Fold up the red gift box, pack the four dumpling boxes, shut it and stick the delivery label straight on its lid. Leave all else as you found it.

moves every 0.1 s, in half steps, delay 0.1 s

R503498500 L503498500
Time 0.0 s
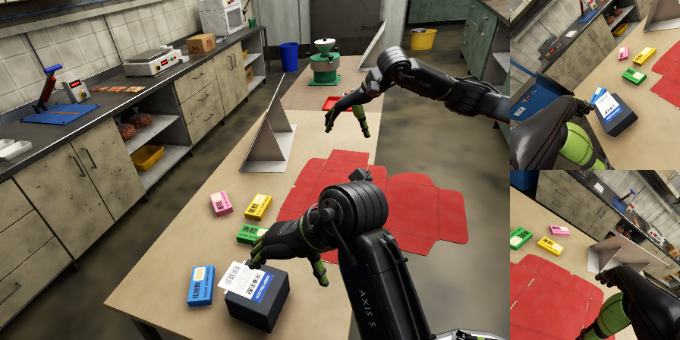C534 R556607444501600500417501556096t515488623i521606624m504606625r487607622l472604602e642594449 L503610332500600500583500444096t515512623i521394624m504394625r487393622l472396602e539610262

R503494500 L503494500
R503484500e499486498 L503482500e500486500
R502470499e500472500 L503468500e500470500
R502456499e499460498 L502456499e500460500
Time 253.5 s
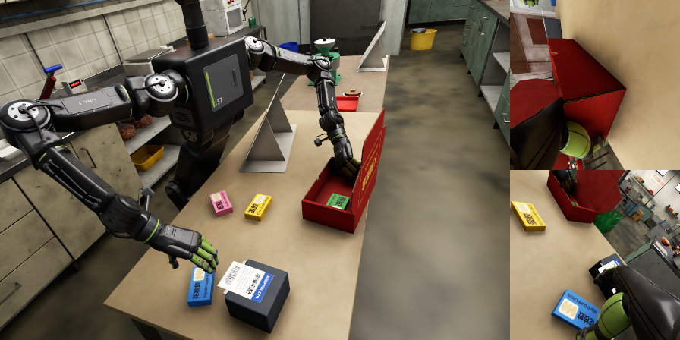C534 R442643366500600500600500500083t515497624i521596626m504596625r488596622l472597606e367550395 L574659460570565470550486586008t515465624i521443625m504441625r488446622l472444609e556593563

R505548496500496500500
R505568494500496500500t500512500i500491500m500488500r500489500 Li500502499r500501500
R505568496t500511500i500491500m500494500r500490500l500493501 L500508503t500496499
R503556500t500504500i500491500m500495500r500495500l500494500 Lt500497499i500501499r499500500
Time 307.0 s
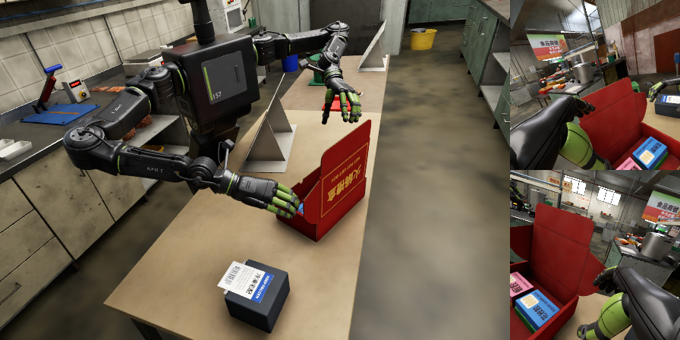C534 R500626393547585522581468451072t515503625i521590625m504591625r488591621l472593608e386572405 L549599452479582447459542581096t515512623i521397625m504394625r487394622l473400604e575564569

R483490458519506498500e492522506 L454516502495502486500
R486490445526506498500 L443530498491502479500
R498490438532508496500 L442544489489504476500
R521490441534508495500 L457558477488504474500
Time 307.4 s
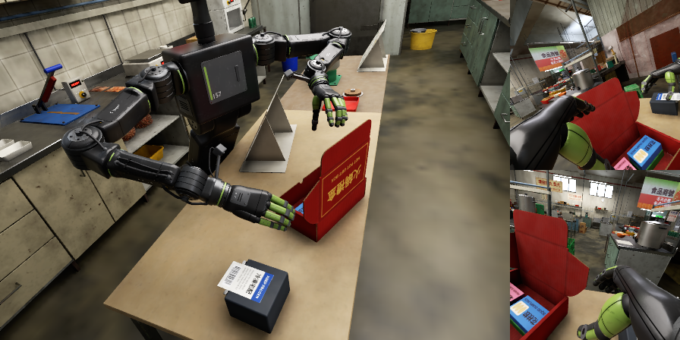C534 R497624383550581532578474443073t515503625i521590625m504591625r488591621l472593608e384575406 L539603453488582444466550580096t515512623i521397625m504394625r487394622l473400604e576570564

R544492449534508495500 L480566470487504473500
R565494460533510497500 L500572464488504474500e492556460
R580496466533510497500 L514572462489504476500e489550466
R587498469533510497500 L520572460490504477500e486550468
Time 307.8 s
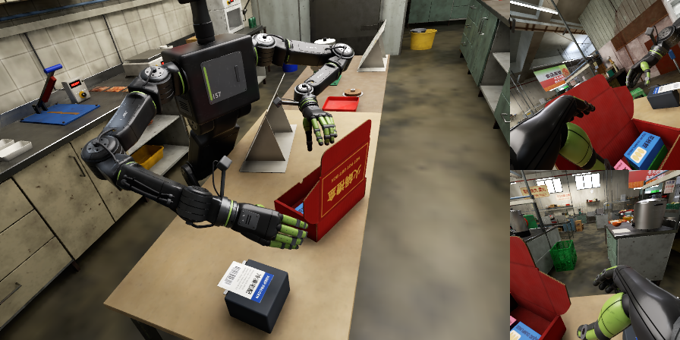C534 R505623371555569548573488433073t515503625i521590625m504591625r488591621l472593608e397581404 L534618445502578437479562576096t515512623i521397625m504394625r487394622l473400604e575583554

R575500476528510497500 L517560467491502482500e486542475
R539498488513506497500 L508530484
L500506497498500497500
hold
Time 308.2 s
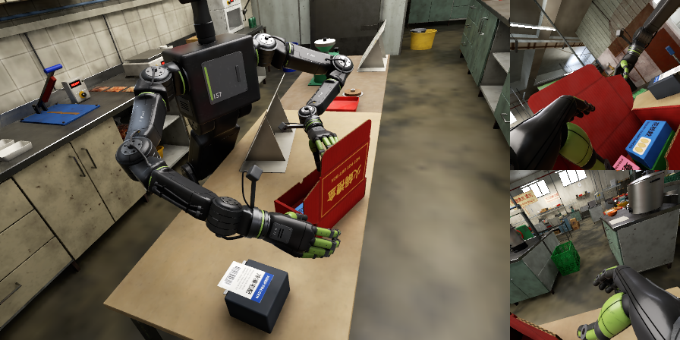C534 R521622366559557557569500428073t515503625i521590625m504591625r488591621l472593608e416584403 L538630438510573433489568573096t515512623i521397625m504394625r487394622l473400604e573591549

L497496502
hold
hold
R504500502 L504498502
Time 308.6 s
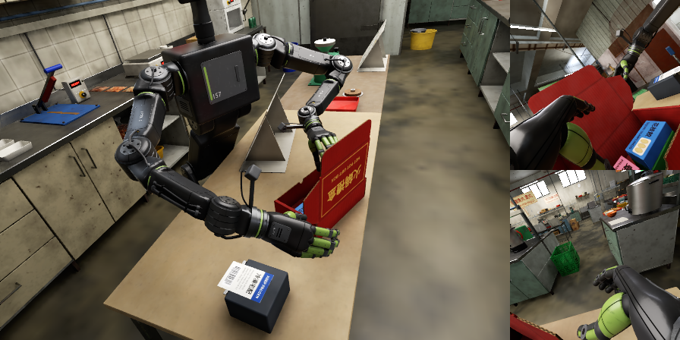C534 R520622366560557556569500428073t515503625i521590625m504591625r488591621l472593608e416584403 L538630438510573432489568572096t515512623i521397625m504394625r487394622l473400604e573592549

L504498502
hold
hold
R501500504 L502502499
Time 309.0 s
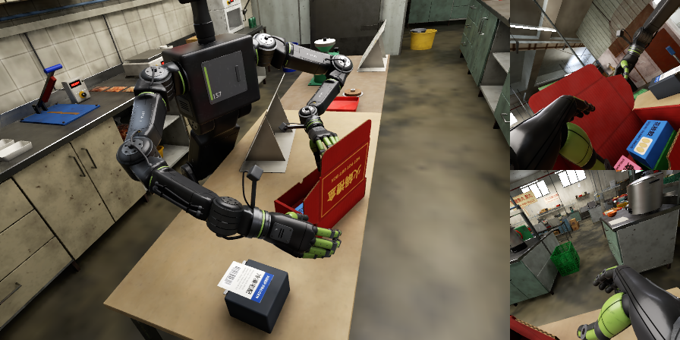C534 R521622366559557556569500428073t515503625i521590625m504591625r488591621l472593608e416584403 L539630438510573432489568572096t515512623i521397625m504394625r487394622l473400604e573591549

R511510514 L514522489
R524522525 L527542477
R530528530500502500500 L529546475500502500500
R529526528 L522538483
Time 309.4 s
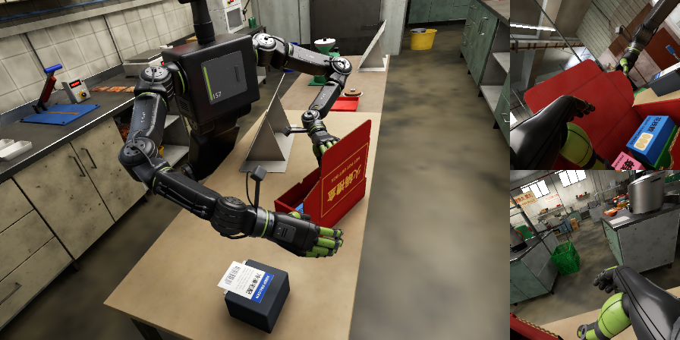C534 R523625369559557556569500428073t515503625i521590625m504591625r488591621l472593608e418586403 L542635435510573433489568572096t515512623i521397625m504394625r487394622l473400604e572594548

R516514518 L513526490
R500502510500500500500 L506518495
R483496521500498500500 L503512498
R474498535500494500500
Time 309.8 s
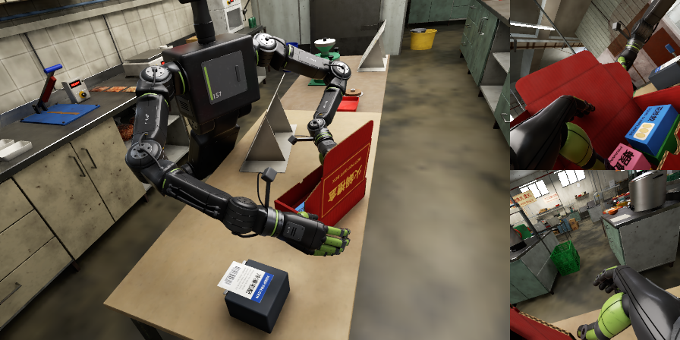C534 R527629373560557556568500427073t515503625i521590625m504591625r488591621l472593608e419588404 L545640433509573432490568572096t516511623i521397625m504394625r488394622l473400604e571597547

R473500543500490500500e461490495
R479500549500488500500t500499499e469492496
R490498553501486502500 Lt499502499
R501498557501486502500t499494499 L502512499r498499499
